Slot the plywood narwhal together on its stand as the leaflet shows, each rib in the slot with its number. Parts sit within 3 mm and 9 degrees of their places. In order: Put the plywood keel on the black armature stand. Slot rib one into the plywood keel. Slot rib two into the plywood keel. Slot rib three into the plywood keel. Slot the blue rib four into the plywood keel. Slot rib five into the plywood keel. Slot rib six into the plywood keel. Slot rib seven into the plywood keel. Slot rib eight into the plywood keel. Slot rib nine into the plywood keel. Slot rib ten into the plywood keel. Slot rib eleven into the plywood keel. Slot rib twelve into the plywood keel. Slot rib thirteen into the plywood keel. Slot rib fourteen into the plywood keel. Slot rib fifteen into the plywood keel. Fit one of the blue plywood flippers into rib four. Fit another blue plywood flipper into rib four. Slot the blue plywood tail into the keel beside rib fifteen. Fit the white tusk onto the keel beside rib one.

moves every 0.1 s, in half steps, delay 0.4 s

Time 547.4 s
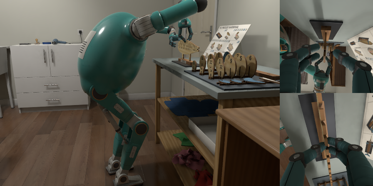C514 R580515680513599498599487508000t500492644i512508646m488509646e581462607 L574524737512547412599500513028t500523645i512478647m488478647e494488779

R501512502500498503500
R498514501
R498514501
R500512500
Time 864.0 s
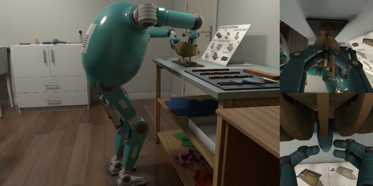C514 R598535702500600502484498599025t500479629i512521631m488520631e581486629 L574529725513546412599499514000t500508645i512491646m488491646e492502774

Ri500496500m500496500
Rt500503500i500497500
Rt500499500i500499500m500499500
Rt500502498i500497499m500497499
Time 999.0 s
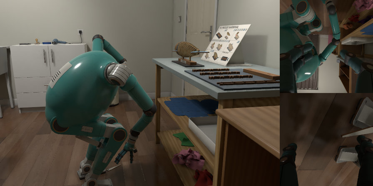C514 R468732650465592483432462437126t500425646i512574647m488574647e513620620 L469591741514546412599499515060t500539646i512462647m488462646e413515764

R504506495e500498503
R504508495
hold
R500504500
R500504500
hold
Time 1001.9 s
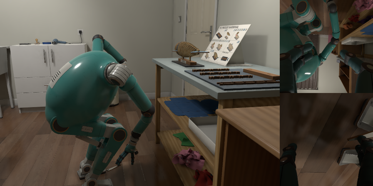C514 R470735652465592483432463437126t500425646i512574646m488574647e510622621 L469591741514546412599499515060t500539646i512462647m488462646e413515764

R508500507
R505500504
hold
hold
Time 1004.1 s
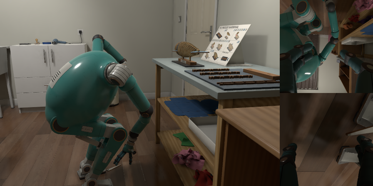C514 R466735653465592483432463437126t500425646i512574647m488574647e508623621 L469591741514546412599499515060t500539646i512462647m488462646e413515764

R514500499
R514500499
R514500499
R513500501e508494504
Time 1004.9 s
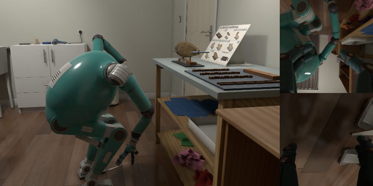C514 R470735652465592483432463437126t500425646i512574647m488574647e510622620 L469591741514546412599499515060t500539646i512462647m488462646e413515764

hold
R504500499
hold
R500500500
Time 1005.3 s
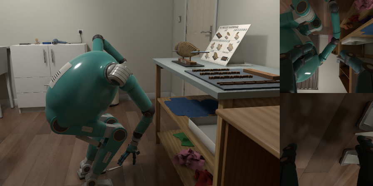C514 R474735652465592483432463437126t500425646i512574647m488574647e511622620 L469591741514546412599499515060t500539646i512462647m488462646e413515763

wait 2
R500490503495506494500
R499480506488512487500
R499470506484518482500
R498468501480520480500
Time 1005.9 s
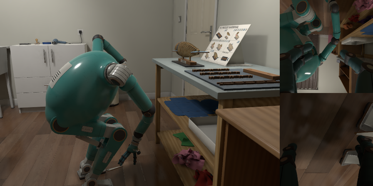C514 R474735652465592483432463437126t500425646i512574647m488574647e511622620 L469591741514546412599499515060t500539646i512462647m488462646e413515763

R499468498479522478500
R496472495479522478500
R499476488478522477500
R496480481476522478500e487488527
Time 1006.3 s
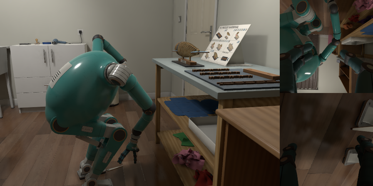C514 R474732652472594479424465445126t500425646i512574647m488574647e513618624 L469591741514546412599499515060t500539646i512462647m488462646e413515763

R497482475479522478500
R494486472479520478500
R496488468478520477500
R495488466478522477500
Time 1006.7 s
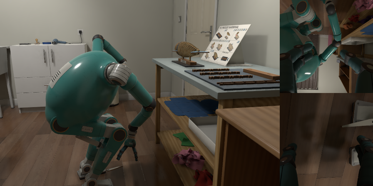C514 R474725651483593468411472464126t500425646i512574647m488574647e513614630 L469591741514546412599499515060t500539646i512462647m488462646e413515763

R495488466479522478500e485516493
R495490469479522478500
R493494470479520478500
R488498474481518481500
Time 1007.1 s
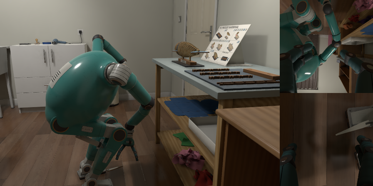C514 R474722644494588453402485485126t500425646i512574647m488574647e509614634 L469591741514546412599499515060t500539646i512462647m488462646e413515764

R482504471487512489500
R479510471
R474516474
R475518479
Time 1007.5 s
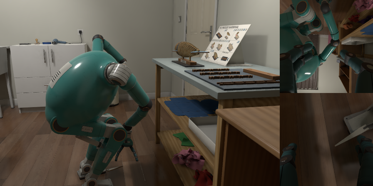C514 R472719637500581441400501501126t500425646i512574647m488574647e505617633 L469591741514546412599499515060t500539646i512462647m488462646e413515764

R475518483e483520483
R483518487e483520480
R491518491
R496516498
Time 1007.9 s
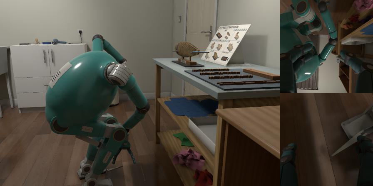C514 R468722631500578438400504505126t500425646i512574647m488574647e501621631 L469591741514546412599499515060t500539646i512462647m488462646e413515764

hold
hold
hold
R505500494
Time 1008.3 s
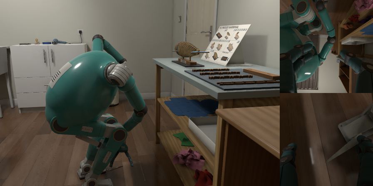C514 R464726629500578438400504505126t500425646i512574647m488574647e498624628 L469591741514546412599499515060t500539646i512462647m488462646e413515764

R509500489
R511500485
R511500485
R511500485
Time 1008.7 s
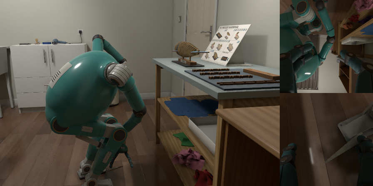C514 R464726629500578438400504505126t500425646i512574647m488574647e497624628 L469591741514546412599499515060t500539646i512462647m488462646e413515764

R510500483
R510500483
R513500483
R512500486
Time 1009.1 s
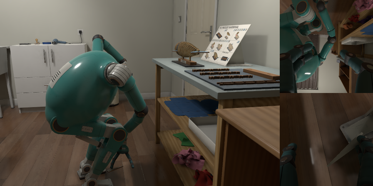C514 R467726625500579438400504505126t500425646i512574647m488574647e501624626 L469591741514546412599499515060t500539646i512462647m488462646e413515764

R509500489
R506500491
hold
hold
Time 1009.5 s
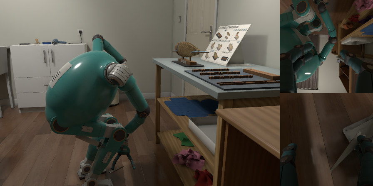C514 R469726622500579438400504505126t500425646i512574647m488574647e504623624 L469591741514546412599499515060t500539646i512462647m488462646e413515764

hold
R505500496
R512500489
R517500485e515502479
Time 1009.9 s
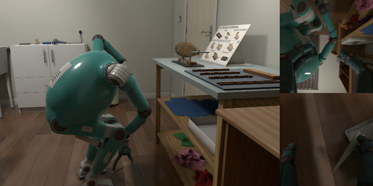C514 R470726620500579438400504505126t500425646i512574647m488574647e505623623 L469591741514546412599499515060t500539646i512462647m488462646e413515764

R517500485e515504477
R517502485
R518500487
R519500489
R522500489
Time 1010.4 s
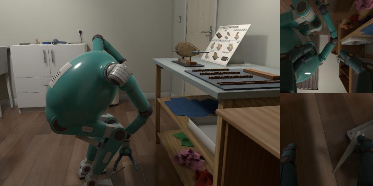C514 R472726618500579438400504505126t500425646i512574647m488574647e507623621 L469591741514546412599499515060t500539646i512462647m488462646e413515764

R522500489
R520500490
R519500491
R515500494
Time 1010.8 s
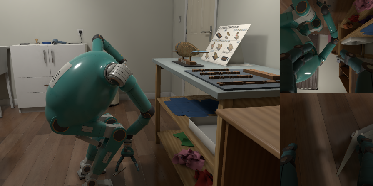C514 R476726615500578438400504505126t500425646i512574647m488574647e511623618 L469591741514546412599499515060t500539646i512462647m488462646e413515764

hold
hold
hold
R506500508
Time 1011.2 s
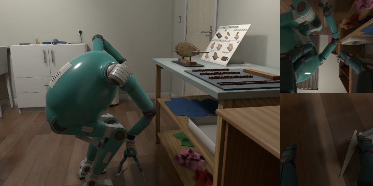C514 R481726613500579438400504505126t500425646i512574647m488574647e514622616 L469591741514546412599499515060t500539646i512462647m488462646e413515764

R513500518
R518500524
R519500523
R521500515
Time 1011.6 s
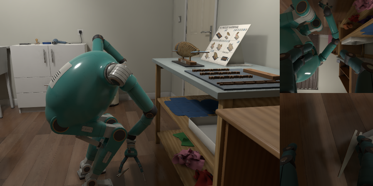C514 R482726613500578438400504505126t500425646i512574647m488574647e514622616 L469591741514546412599499515060t500539646i512462647m488462646e413515764

R522500503
R521500495
R520500490502500499500
R519500489
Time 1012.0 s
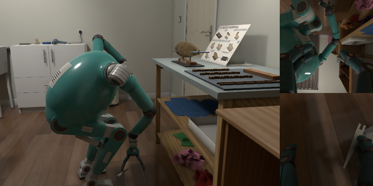C514 R486726618500578438400504505126t500425646i512574647m488574647e514621618 L469591741514546412599499515060t500539646i512462647m488462646e413515764

R518502487
R515502484
R516500481
R514500482
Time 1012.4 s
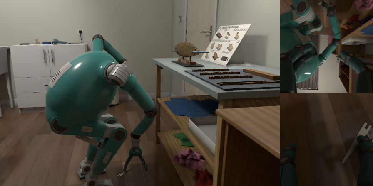C514 R490726616500579438400504505126t500425646i512574647m488574647e516620616 L469591741514546412599499515060t500539646i512462647m488462646e413515764

R513500483
R513500483
R509500486
R504500492
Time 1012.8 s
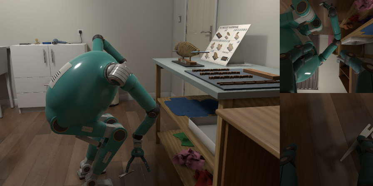C514 R494726613500579438400504505126t500425646i512574647m488574647e519619613 L469591741514546412599499515060t500539646i512462647m488462646e413515764

R502500496
Re500496507
hold
hold
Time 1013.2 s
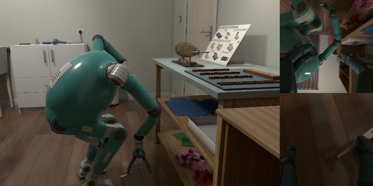C514 R495726610500579438400504505126t500425646i512574647m488574647e520619611 L469591741514546412599499515060t500539646i512462647m488462646e413515764

R512500506
R522500513
R529500516
R531500515
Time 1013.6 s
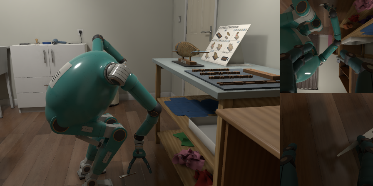C514 R496726610500579438400504505126t500425646i512574647m488574647e520618612 L469591741514546412599499515060t500539646i512462647m488462646e413515764

R528504512
R520508503
R513506491
R513502483
